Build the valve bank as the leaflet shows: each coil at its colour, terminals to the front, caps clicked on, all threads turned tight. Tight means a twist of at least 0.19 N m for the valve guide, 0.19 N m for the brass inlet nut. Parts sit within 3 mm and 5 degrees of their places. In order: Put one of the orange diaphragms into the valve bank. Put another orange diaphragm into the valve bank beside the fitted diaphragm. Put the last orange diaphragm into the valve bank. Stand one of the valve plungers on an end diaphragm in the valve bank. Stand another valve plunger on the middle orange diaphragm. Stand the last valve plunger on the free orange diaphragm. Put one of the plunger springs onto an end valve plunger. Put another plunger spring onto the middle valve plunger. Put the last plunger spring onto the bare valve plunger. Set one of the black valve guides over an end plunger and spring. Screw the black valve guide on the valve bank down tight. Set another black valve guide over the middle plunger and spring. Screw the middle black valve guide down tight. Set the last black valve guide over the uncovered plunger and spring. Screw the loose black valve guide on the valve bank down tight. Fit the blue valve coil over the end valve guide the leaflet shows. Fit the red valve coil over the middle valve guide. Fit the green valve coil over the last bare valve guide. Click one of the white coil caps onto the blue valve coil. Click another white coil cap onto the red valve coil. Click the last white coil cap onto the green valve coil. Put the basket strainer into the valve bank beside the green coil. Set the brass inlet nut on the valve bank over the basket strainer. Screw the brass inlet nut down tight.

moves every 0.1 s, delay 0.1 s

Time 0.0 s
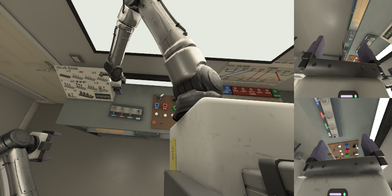C565 R455663349500600500509500600094e494549373 L386647256500600500508500600094e438601194 E415564

hold
R499497497
R497489487498498502500
R494477475495495504500
R494473471494494505500
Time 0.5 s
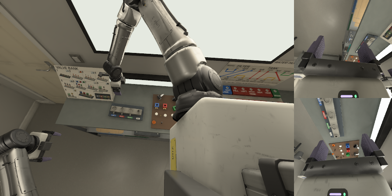C565 R454660345499600498507502600094e494548373 L386647256500600500508500600094e438601194 E415564

R496479479496496504500
R499490490
hold
R500500500500499500500
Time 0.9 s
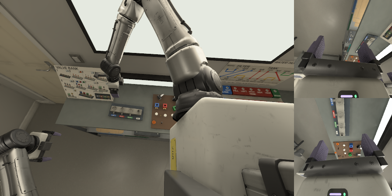C565 R453653338494600493502507600094e497544373 L386647256500600500508500600094e438601194 E415564

hold
L502501499
L510503494
L520506486500499499500
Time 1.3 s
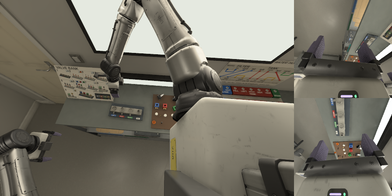C565 R453652338494600493501507600094e497544373 L386647256500600500508500600094e438601193 E415564

L532509477500496499500
L542512472500494498500
L548514469500494498500
L551515467500493497500e515527452
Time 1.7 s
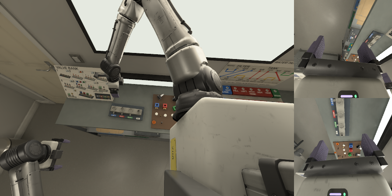C565 R453652338494600493501507600094e497544373 L401651247501600500503500600094e440610179 E415564

L552515466500493497500e518524453
L552515466500493497500e520522455
L552515466500493497500
L552516466500493497500
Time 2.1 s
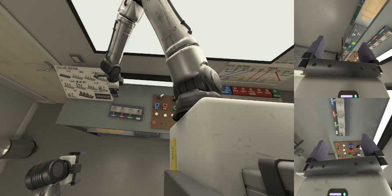C565 R453653338494600493501507600094e497544373 L419657235504600501494500600094e447621159 E415564

L552515466500493497500
L552515467500493497500
L552515467500493497500
L552516466500493497500
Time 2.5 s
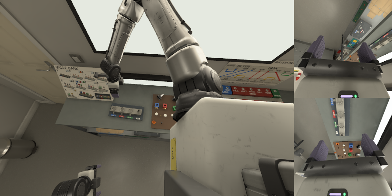C565 R453652338494600493501507600094e497544373 L443663219508600502483500599094e458628142 E415564

L551515466500493497500
L550515467500493498500
L549515468500494498500e535500463
L546515470501494498500e533495465
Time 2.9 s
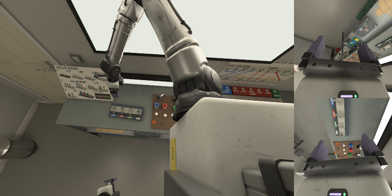C565 R453652338494600493501507600094e497544373 L464670206510599503473500596094e473632126 E415564

L535513477501496498500e527496473
L524511485500498499500e520498483
L513507492
R500500500 L507504495
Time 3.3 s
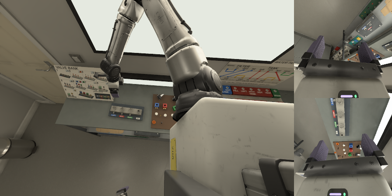C565 R453652338494600493501507600094e497544373 L477674197512599504468500595094e484631115 E415564

hold
hold
hold
hold
hold
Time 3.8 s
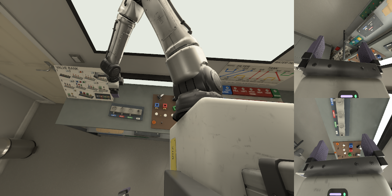C565 R453653338494600493501507600094e497544373 L478675196512599504468500595094e486631114 E415564

B500500499
B500500497
B500500495
B499500493
B499500491
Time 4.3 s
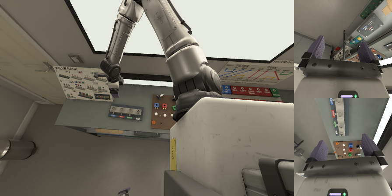C565 R453653338494600493501507600094e497544373 L478675196512599504469500595094e486631114 E415564

B499500489
B499500487
B499500485
B499500484
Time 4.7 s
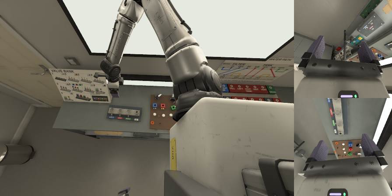C564 R456646338494600493501507600094e500538373 L481669196512599504469500595094e489624114 E415564

B498500484
B498500483
B498500482
L500500500500499500500 B499500481
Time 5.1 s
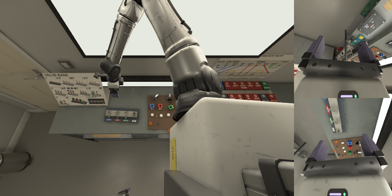C564 R453649337494600493501507600094e497541372 L478672195512599504469500595094e485627112 E415564

B499500482
B498500482
B498499483
B498499483
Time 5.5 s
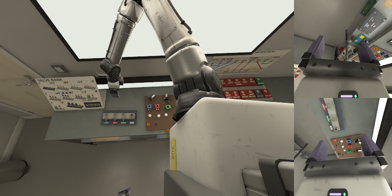C563 R454649340494600493502507600094e498541375 L477672198512599504469500595094e484627115 E415564

B499500484
B499500485
B499500487
B499500489
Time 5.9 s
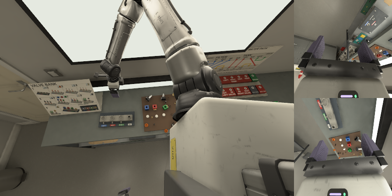C564 R454652337494600493501507600094e498543372 L480675195512599504468500595094e488630112 E415564

B499500490
B499500492
B499500494
L500500500 B499499496
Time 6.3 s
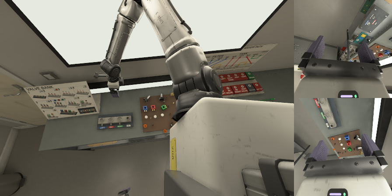C564 R454652337494600493501507600094e498543372 L480675195512599504467500595094e488630112 E415564

hold
hold
hold
hold
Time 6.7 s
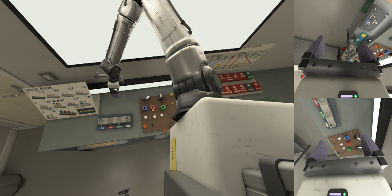C564 R454651339494600493501507600094e498543375 L478674197512599504468500595094e486629115 E415564

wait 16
R499499498500499500500
R497492489500496501500
R493481473501490502500
R491470456501483502500
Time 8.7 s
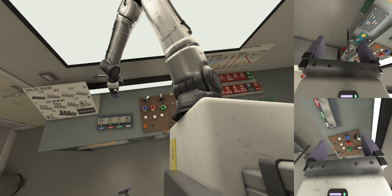C564 R453650338494600493499507600094e498542374 L478674198512599504468500595094e486629115 E415564

R493464444502477502500e472468472
R500464442503476502500e473466468
R506469449503478501500e478470470
R509479464502483500500e486479478
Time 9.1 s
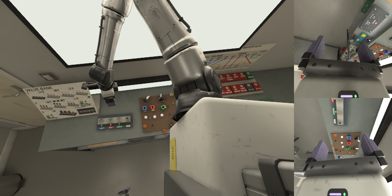C564 R451639320493600494475504597094e488531364 L478674198512599504468500595094e486629115 E415564

R506489481501490500500e492488487
hold
R501500499
hold
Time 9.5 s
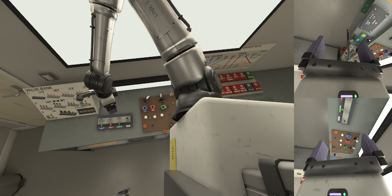C564 R453631308493600496456501590094e484525357 L478674198512599504468500595094e486629115 E415564

R500500500
B500500499
B500500495
B499500489
B498500482
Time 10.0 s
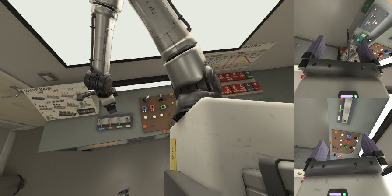C564 R454631308493600495456501590094e484525358 L478674198512599504469500595094e486629115 E415564

B497500475
B497499469
B497499463
B496499457
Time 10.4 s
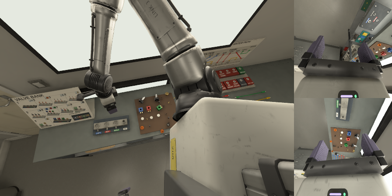C564 R450627304493600495456501590094e479521353 L475670194512599504468500595094e484625111 E415564

B495498450
B495498445
B494498440
B493497436
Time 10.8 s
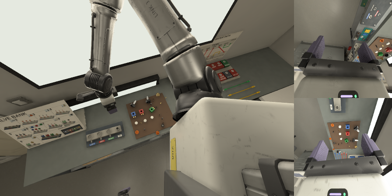C564 R450629308493600495456501590094e481523358 L475672198512599504468500595094e483627115 E415564

B493496431
B492495427
B492495423
B491494420
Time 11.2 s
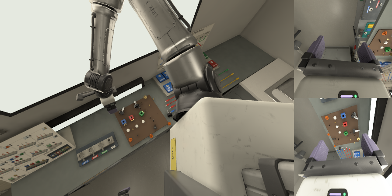C564 R455631309493600495457501590094e483525357 L478674199512599504470500595094e487629115 E415564

B492493417
B492492415
B492492413
B492491412
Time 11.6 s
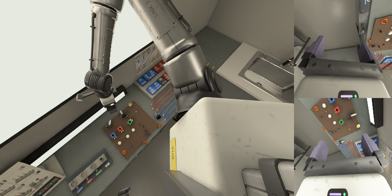C564 R453627312493600495458501591094e480521359 L474670201512599504471500596094e483626117 E415564

B492490410
B493489410
B494489410
B495489411
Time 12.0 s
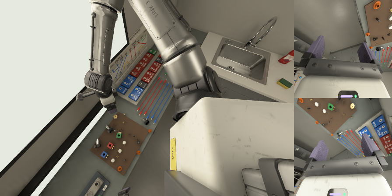C565 R456630303493600495455501589094e486524354 L482673194512599504467500594094e490629111 E415564

B495489412
B496489413
B497489415
B498489418
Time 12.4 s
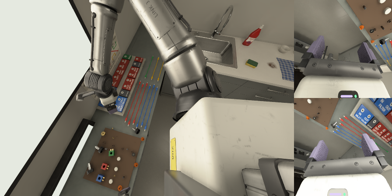C564 R458630311493600495457501590094e485523359 L481673201512599504470500595094e490628116 E415564

B499490421
B499490424
B499491428
B500492432
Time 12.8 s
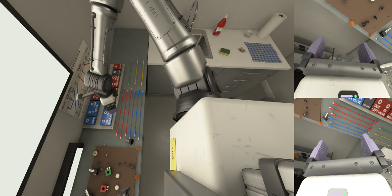C564 R456629309493600495458501591094e485523357 L479672199512599504470500595094e487627114 E415564

B501493436
B501494442
B501494447
B501495453
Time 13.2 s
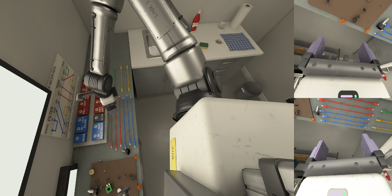C564 R454631306493600495457501590094e482524355 L478674196512599504469500595094e486629112 E415564

B501496458
B501497465
B501497471
B501498477
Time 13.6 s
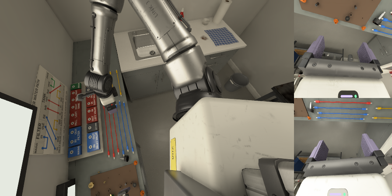C564 R454631305493600495456501590094e483524355 L479674195512599504468500595094e487629112 E415564

B501499483
B500499490
hold
hold
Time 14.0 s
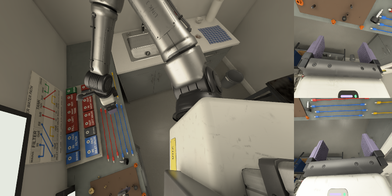C564 R453631305493600495455501589094e483524355 L479674195512599504468500595094e487629112 E415564

hold
E503500
E517501
E541502
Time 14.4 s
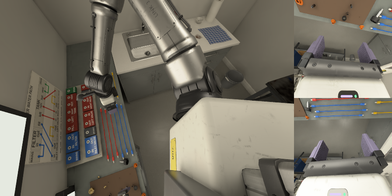C565 R454633306493600495455501590094e484527357 L479676196512599504468500595094e487631114 E415564

E572504
E603505
E630506
E651507
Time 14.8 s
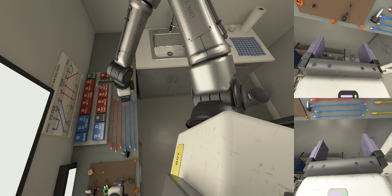C564 R471630317492600497478501597094e512524358 L470673204513599501491500600094e458629122 E432565

E665508
E671508
E669508
E659508
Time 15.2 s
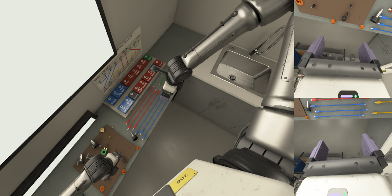C566 R529628317492600502541501591094e587522325 L459671228511599493553500585094e400626170 E471567

E641507
E616506
E586504
E552502
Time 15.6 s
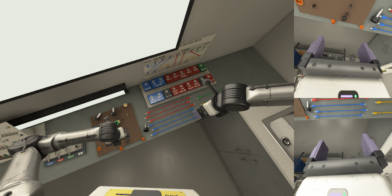C568 R565627288495600506587501549094e617520260 L457670257505599488593500537094e375625245 E505568

hold
hold
hold
hold
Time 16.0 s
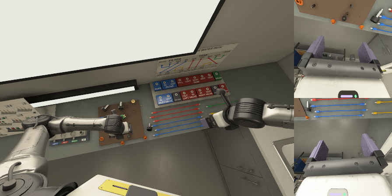C569 R575628271496600507594501533094e621522235 L463671260503599488598500520094e380626263 E512569

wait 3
R500503500e500503500 L500503500e500503500
R500509500e500509500 L500509500e500509500
R500516500e500516500 L500516500e500516500
R500522500e500522501 L500522500e500521499
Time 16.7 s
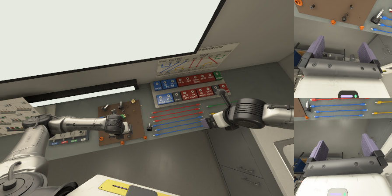C569 R576631273496600507594501533094e622524237 L464674262502599488598500520094e381628265 E512569

R500527500e500525503 L500527500e500523498
R500525500e500524502 L500525500e500523499
R500523500e500523501 L500524500e500522500
R500522500e500522500 L500522500e500522500
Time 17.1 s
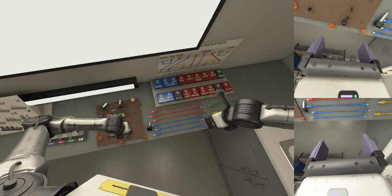C569 R577629271496600507595501533094e623521236 L465672260503599488598500520094e382625263 E512569

R500522500e500522500 L500522500e500522500
R500521500e500521500 L500521500e500522500
R500521500e500521499 L500521500e500521500
R500521500e500521499 L500520500e500521500
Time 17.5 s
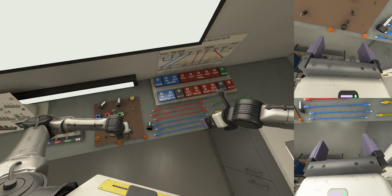C568 R577632276496600507594501534094e624525241 L465675264503599488598500521094e382629266 E512569

R500521500e500521499 L500520500e500521500
R500521500e500521499 L500521500e500521500
R500520500e500521499 L500521500e500521500
R500519500e500520498 L500519500e500521501
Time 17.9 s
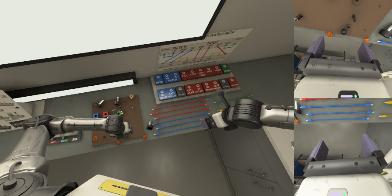C569 R578631276496600507594501533094e625524241 L466674265503599488598500520094e383628267 E512569

R500514500e500516496 L500515500e500519502
R500508500e500509497 L500508500e500512502
hold
hold
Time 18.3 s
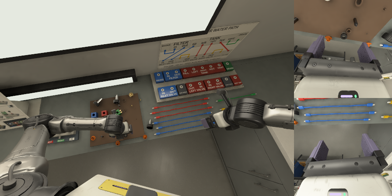C568 R574628271496600507595501532094e619521234 L461671261502599488598500519094e378626265 E512569

hold
hold
L490494499
L478489498501501500460
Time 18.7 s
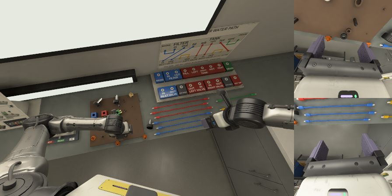C568 R574628271496600507595501532094e619522234 L461671261502599488598500519094e378626265 E512569

L459492496503502501460
L446501493504502501460
L437508490504502501500
L433512489505502501460
